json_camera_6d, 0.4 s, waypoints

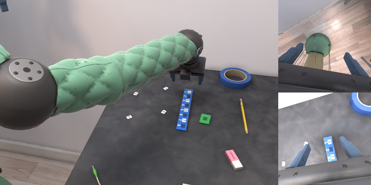R 165 -46 1015, 14 42 90, 97 13 -21, 81. L -467 -300 980, 1 81 59, 59 47 -66, 110. Camera 1390, -2 -81 -59
{"right": {"position": [0.165, -0.046, 1.015], "rotation": [0.206, -0.897, 0.392, 0.969, 0.129, -0.213], "gripper": 0.081}, "left": {"position": [-0.467, -0.300, 0.980], "rotation": [0.807, -0.357, 0.471, 0.591, 0.468, -0.657], "gripper": 0.110}}

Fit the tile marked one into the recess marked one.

{"right": {"position": [0.143, -0.069, 0.998], "rotation": [0.206, -0.897, 0.391, 0.969, 0.132, -0.208], "gripper": 0.110}, "left": {"position": [-0.467, -0.300, 0.980], "rotation": [0.807, -0.357, 0.470, 0.590, 0.468, -0.658], "gripper": 0.110}}
